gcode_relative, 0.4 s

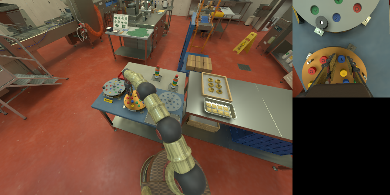R 772 348 928, 1 0 -100, 87 -50 1, 36. Camera 57 195 1764, 61 -2 -79, -2 -100 0

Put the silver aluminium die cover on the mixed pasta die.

G91 G1 X-1.6 Y-11.8 Z29.4
